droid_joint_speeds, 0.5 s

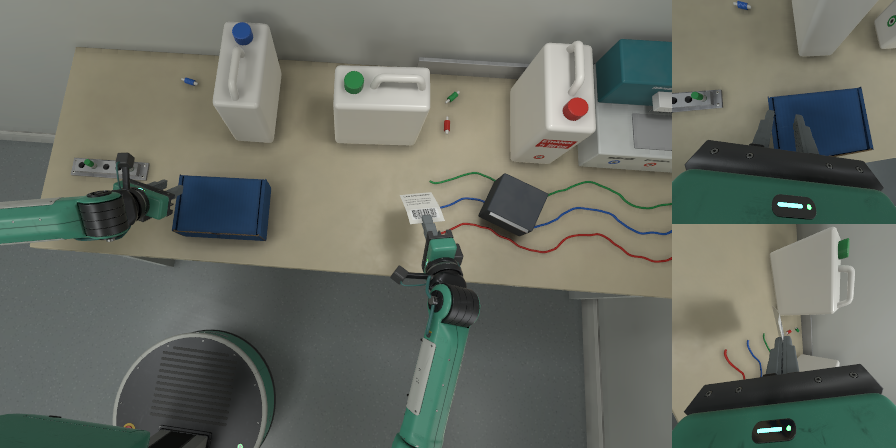R joints 68 85 -59 79 -68 44 -119, 658 -674 1012, 83 20 -51, 51 10 86, 0. L joints 106 9 -98 87 -104 73 70, 670 -89 985, 52 -12 -84, -21 -98 1, 30. Torso joints 517. Base. Camera 454 -518 1883, 20 4 -98, 13 -99 -2

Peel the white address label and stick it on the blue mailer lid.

[0.15, -0.15, -0.09, 0.16, 0.37, 0.25, -0.43, 1.00, 0.00, 0.00, 0.00, 0.00, 0.00, 0.00, 0.00, 0.73, 0.000, 0.000, 0.000, 0.000]
